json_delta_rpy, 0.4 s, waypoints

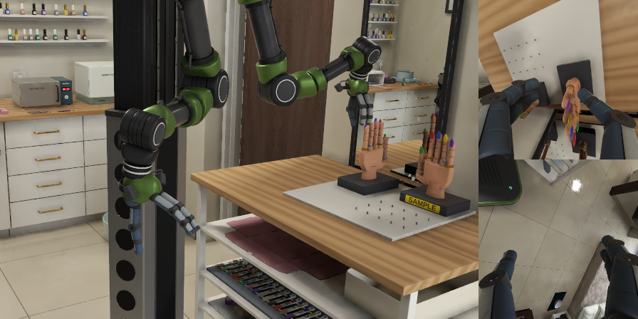R 142 -371 142, 50 0 -87, 87 0 50, 126, tips 0 -75 146, 12 74 147, -12 74 147. L 361 560 255, 19 -20 -96, -62 74 -27, 60, tips 0 39 145, 12 -38 147, -12 -39 146. Base. Camera 708 -1375 637, -36 89 -27, 92 38 4

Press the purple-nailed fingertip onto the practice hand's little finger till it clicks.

{"right": {"position": {"x": -0.1, "y": -0.7, "z": -0.3}}, "left": {"position": {"x": -0.8, "y": -67.4, "z": -2.6}, "rotation": {"roll": -0.2, "pitch": 0.1, "yaw": 0.0}, "thumb": {"thumb_x": 0.0, "thumb_y": -0.2, "thumb_z": 0.1}, "index": {"index_x": 0.0, "index_y": 0.1, "index_z": 0.1}, "middle": {"middle_x": 0.0, "middle_y": -0.3, "middle_z": -0.1}}}
